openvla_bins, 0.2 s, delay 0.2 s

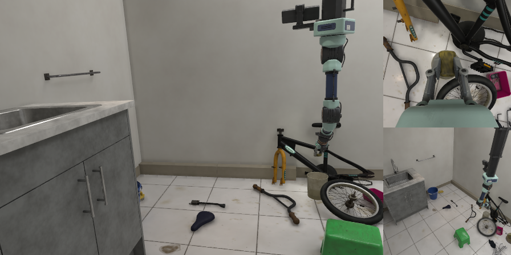R 941 193 2097, 9 68 73, 99 -12 -2, 28. Base. Camera 1072, -7 -97 -22

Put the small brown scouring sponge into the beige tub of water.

129 160 132 108 129 125 72 128 128 128
